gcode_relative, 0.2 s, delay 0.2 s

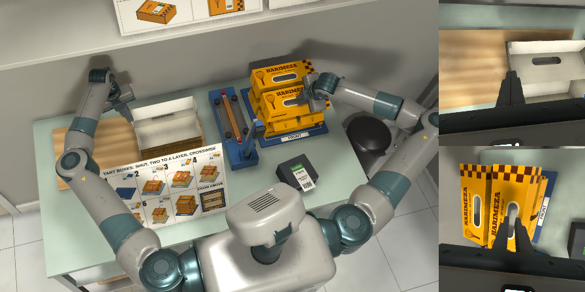R 654 -384 217, 42 1 -91, -91 -1 -42, 14. L 774 258 147, -2 -21 -98, 13 -97 21, 0. Base. Camera -165 203 1578, 45 -15 -88, -26 -97 3

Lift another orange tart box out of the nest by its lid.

T1 G91 G1 X-3.1 Y0.6 Z7.3
T2 G91 G1 X0.5 Y-0.9 Z2.9 A1.9 B-0.1 C0.0 S0.0
